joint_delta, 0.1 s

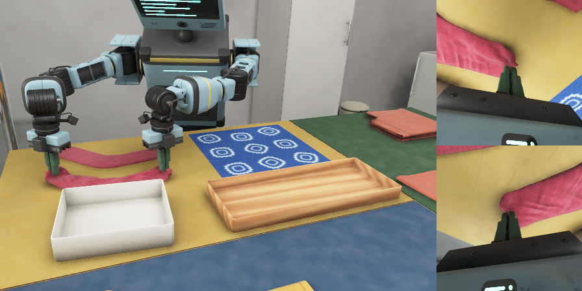R joints 115 38 -74 59 -101 96 -138, 659 -360 33, 1 0 -100, 37 93 0, 3. L joints 121 -8 -86 42 85 -92 85, 627 -41 33, 1 1 -100, -57 82 0, 3. Torso joints 312. Base. Camera 1650 89 546, -92 3 -40, 2 100 2

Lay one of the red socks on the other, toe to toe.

R528532511555517545523497 L530513524546510460527501 B500500500
